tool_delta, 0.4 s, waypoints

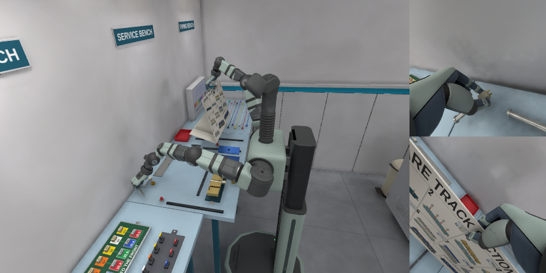R 28 457 1459, 24 97 -7, -94 25 25, 0, tips 13 32 104, 18 42 105, 4 42 105, -11 41 102. L -413 803 929, -15 97 18, 77 0 63, 3, tips 12 -27 105, 13 -48 106, 6 -37 57, -9 -34 51. Base. Camera 842, -3 48 88, 100 6 0

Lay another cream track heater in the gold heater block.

R501499499500500500500t502526487i498481490m500496498r500498498 L481520469491496539497t501490497i502510496m500500497r500500498 B500500500
